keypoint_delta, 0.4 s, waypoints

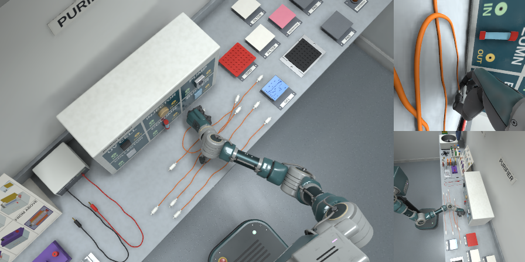R 33 1479 502, 34 64 69, -91 2 42, 2, tips 18 34 106, 19 58 108, 6 44 63, -10 42 56, -22 42 51. Base. Camera 1483, 1 96 28, 100 -1 0

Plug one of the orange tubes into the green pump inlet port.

R505461494492489514499492507t503525484i505476482r500501499l500500501 B500500500
